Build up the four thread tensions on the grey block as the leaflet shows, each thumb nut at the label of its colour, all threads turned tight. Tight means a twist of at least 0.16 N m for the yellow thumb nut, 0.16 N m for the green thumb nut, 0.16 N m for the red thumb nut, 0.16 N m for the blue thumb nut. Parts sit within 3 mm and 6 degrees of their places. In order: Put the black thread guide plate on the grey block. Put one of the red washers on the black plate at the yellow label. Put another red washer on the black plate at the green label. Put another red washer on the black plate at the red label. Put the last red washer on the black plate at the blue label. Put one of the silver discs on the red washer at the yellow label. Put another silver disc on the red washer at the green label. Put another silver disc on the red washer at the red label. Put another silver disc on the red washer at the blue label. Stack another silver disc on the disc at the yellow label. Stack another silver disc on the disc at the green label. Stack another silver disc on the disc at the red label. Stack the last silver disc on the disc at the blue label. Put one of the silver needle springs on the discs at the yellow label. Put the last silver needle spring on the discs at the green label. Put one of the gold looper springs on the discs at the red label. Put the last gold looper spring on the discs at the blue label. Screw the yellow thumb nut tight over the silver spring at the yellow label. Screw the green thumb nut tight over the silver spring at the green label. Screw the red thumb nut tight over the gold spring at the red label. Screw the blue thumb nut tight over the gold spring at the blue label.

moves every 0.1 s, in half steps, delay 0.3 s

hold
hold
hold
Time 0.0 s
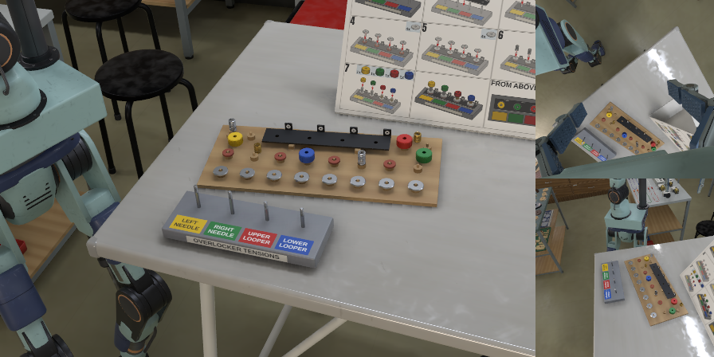C539 R457641602500600500572500570138e376575566

Re503500493
hold
hold
Re504500491
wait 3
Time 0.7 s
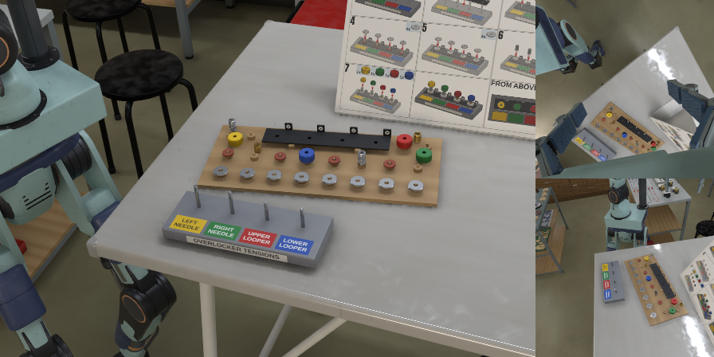C539 R457641602500600500572500570138e377575565

B501501502
B505504511
B513509527
B521515545
B526519557
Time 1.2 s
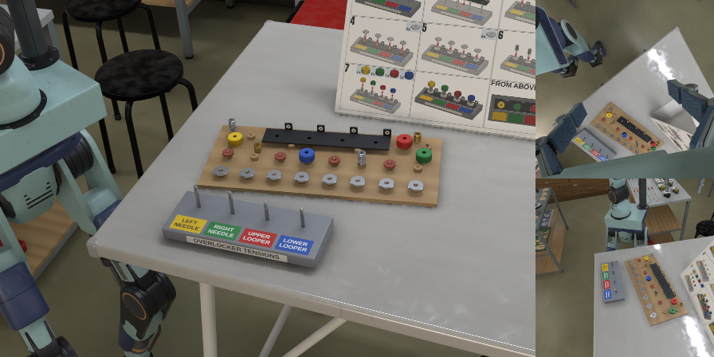C539 R457641602500600500572500570138e377575564

B528521562
B529522563
B526519556
B520514544
B512509528
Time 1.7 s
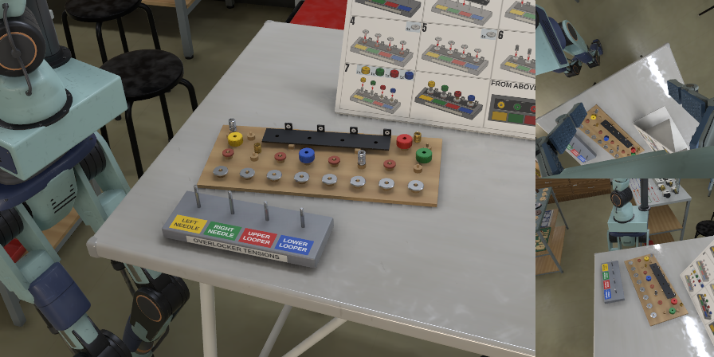C539 R462641617500600500559500581138e391575566

hold
hold
hold
hold
hold
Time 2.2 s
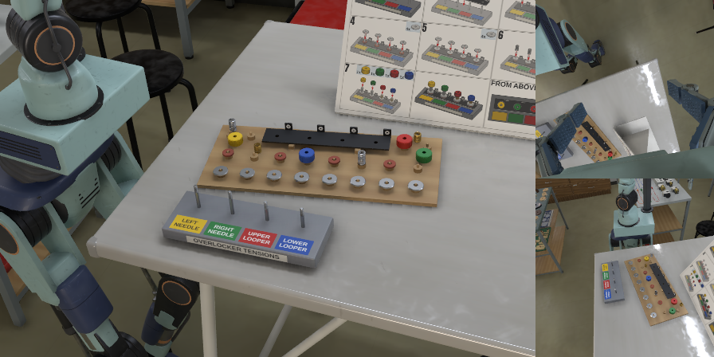C539 R466641630500600500547500589138e402575569

hold
R501500498500500500488
R505504489
R511508476500498500480
R519516458500496500500
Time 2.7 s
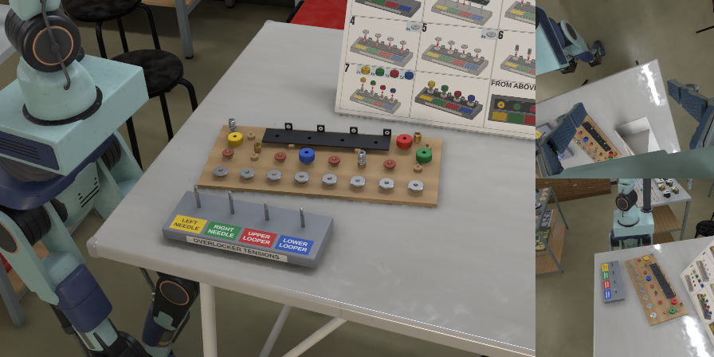C539 R465641630500600500547500588138e401575569

R529522443500496500488
R533528429500494500500
R536532422500494500481
R537534420500494500500
R540538419500494500481
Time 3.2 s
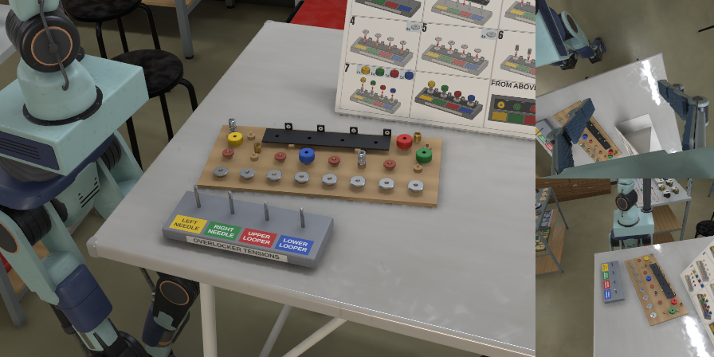C539 R469644621500600500545500589111e400575567

R540540419500494500500
R539542417498494499481
R538542418498494499500
R537544420498494499481
R540546419499494497500
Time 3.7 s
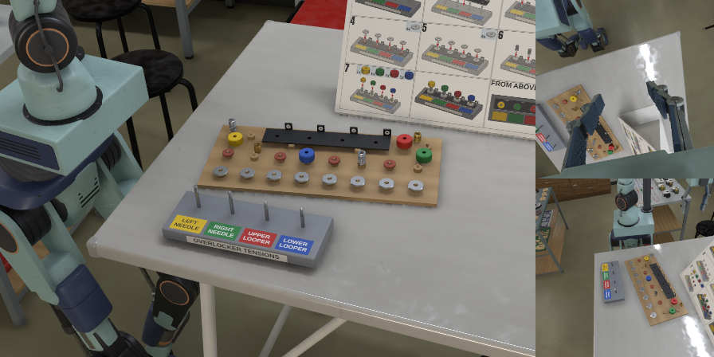C539 R480654599500600501539500592080e400575564

R540548419501494498492
R540550419500494500500
R538554418498494499500
R539554421498494499500
R537554420498494499500
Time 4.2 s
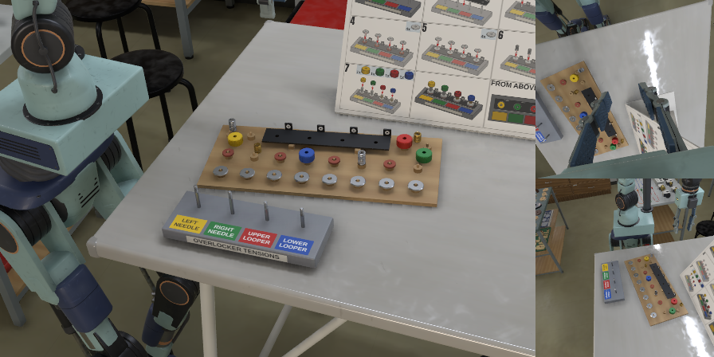C539 R490667577500600501534499594054e406576562

R540558419499494497500
R540560419499494497500
R536558422498494499500
R533554429498494499500
R527544442499496497500
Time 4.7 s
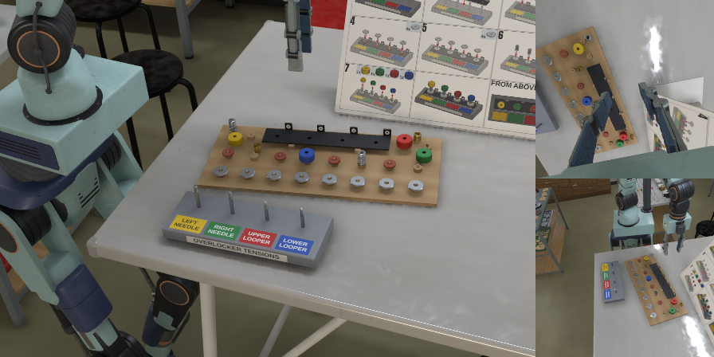C539 R501682554499600500528500596054e420580559

R521532459499496497500
R514520475
R507512486
R503504495
R501502498500500500500
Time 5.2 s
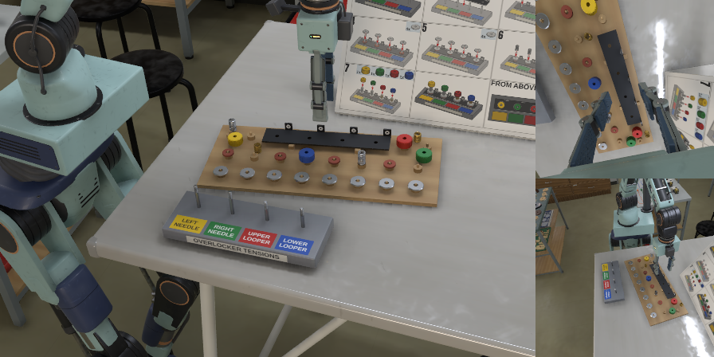C539 R509695537500600500523500597054e433586554

hold
R500500500
hold
hold
R502510501
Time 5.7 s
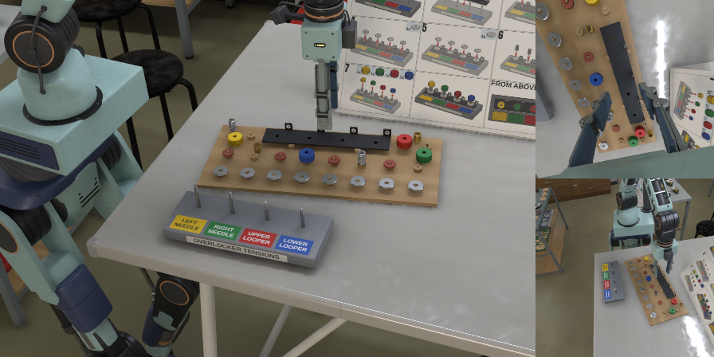C539 R510697535500600500522500597054e434587553

R504520502
R505530503
R505538503
R504542502
R502540501
R500528500
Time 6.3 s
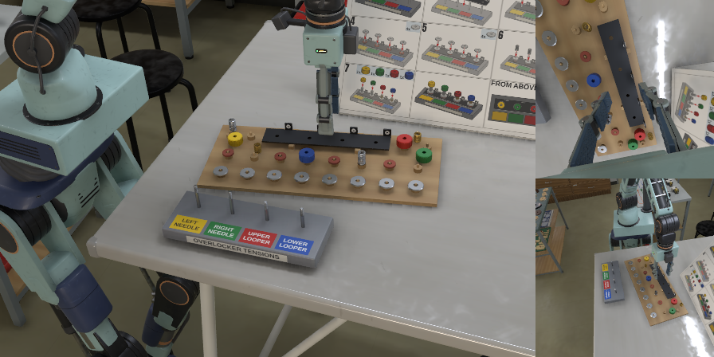C539 R511700535500600500522500597054e436588553

R500520500
R500510500
R500504500
R500500500500498500500
R500500500500498500478
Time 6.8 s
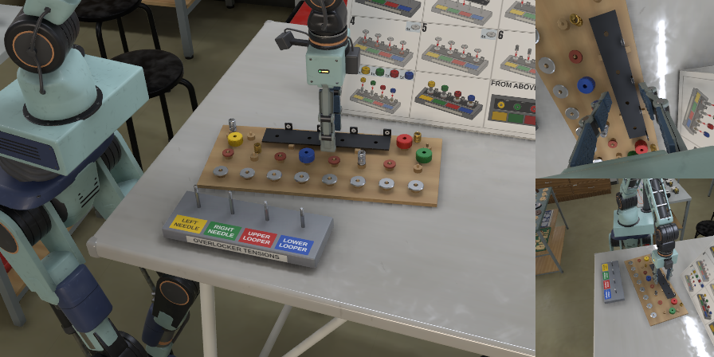C539 R512710535500600500522500597054e441591553

hold
hold
hold
hold
hold
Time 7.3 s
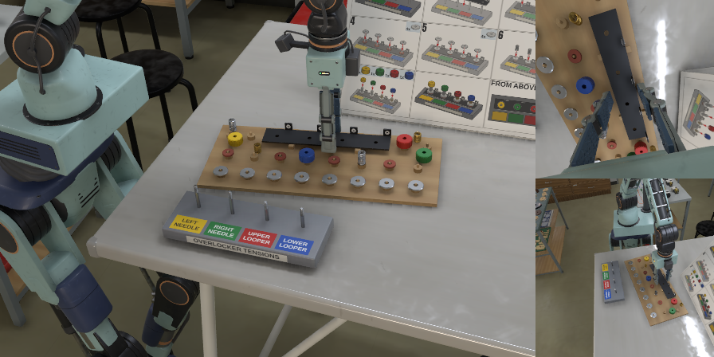C539 R512711535500600500522500598042e441591552

hold
R500500500500500500490
hold
hold
hold
hold
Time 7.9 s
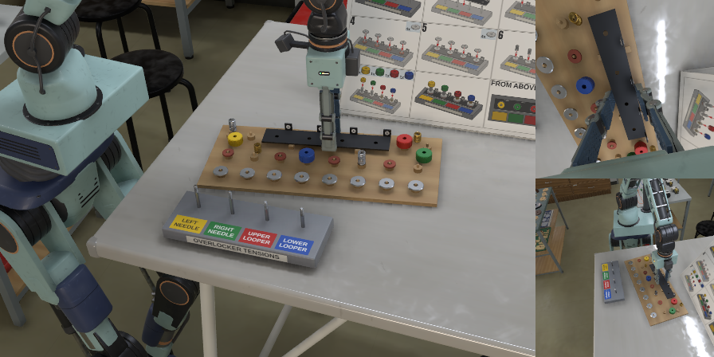C539 R512711535500600500522500598039e441591552

R500490500
R500478500
R500464500
R499458497
R494452489500502500500
R484452477
R470458460500504500500
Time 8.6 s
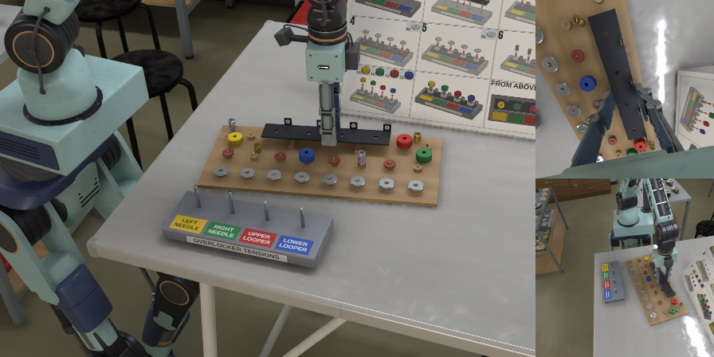C539 R511707535500600500522500598039e439590553

R459466441500504500500e468482494
R452476429500506500500
R447486424500506500500
R445494419499506502500
R444498416499508502500
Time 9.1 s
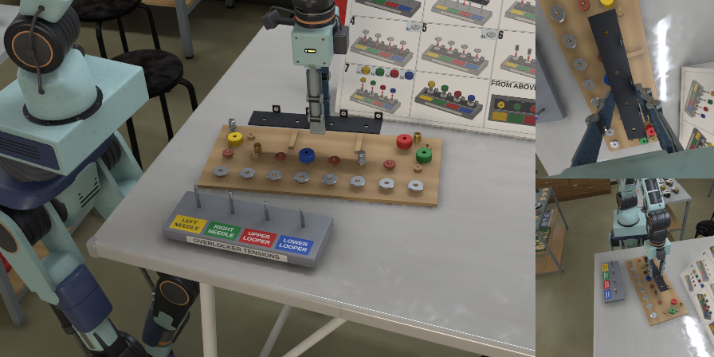C539 R507696529500600500524500597039e431585551

R444502416499508502500
R445502419500506500500
R446500422500506500500
R452500429500506500500
R463500443499506502500
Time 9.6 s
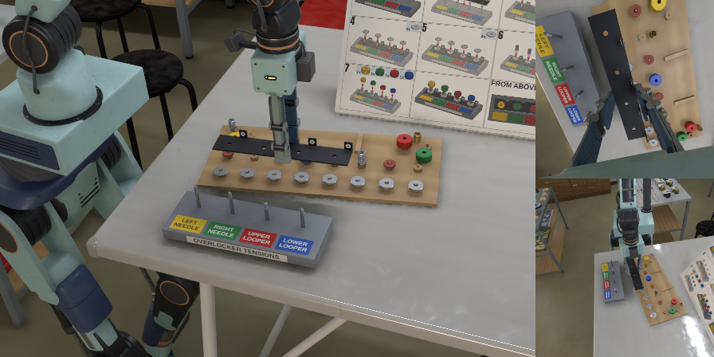C539 R491694505500600500530500595039e424582546

R471500458
R481500474
R491500487
R496500494498502499500
hold
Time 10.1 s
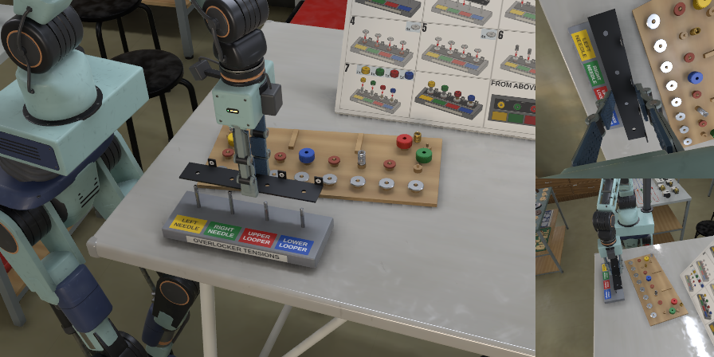C539 R479694487500600500535500594039e422582540

R500498500500500500500
hold
hold
R503502499
R505506498500498500500
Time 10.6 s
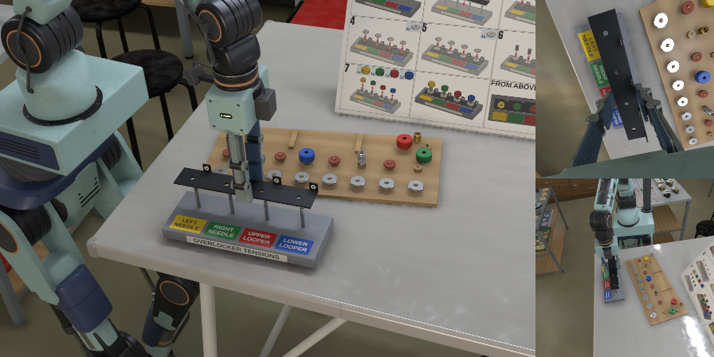C539 R477694485500600500536500593039e422582539

R504508497
R501508498
R500510500
R500514500
R500516500
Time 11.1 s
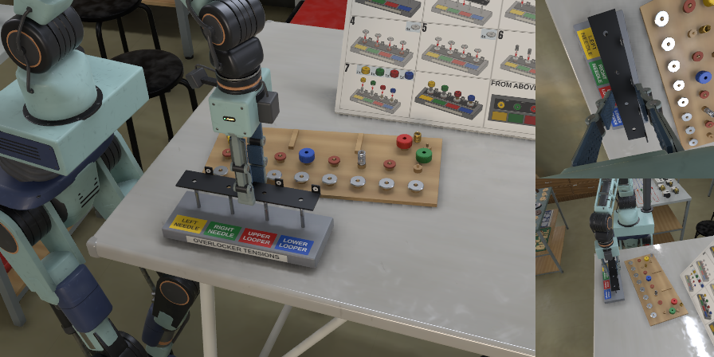C539 R478695485500600500535500594039e423583539

R500518500
R499524502
R499532502
R500532500
R500526500
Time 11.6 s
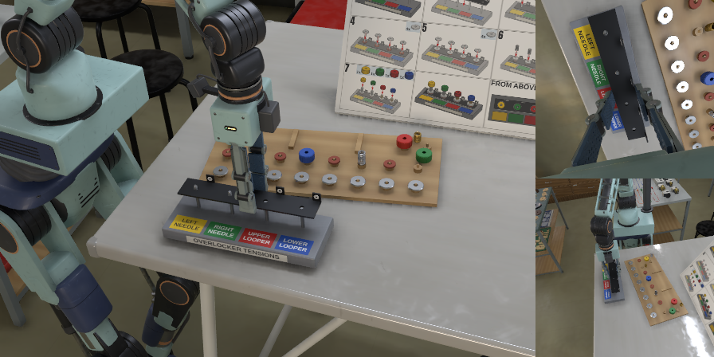C539 R478700484500600500535500594039e424584538

R500518500
R500508500
R500502500
hold
hold
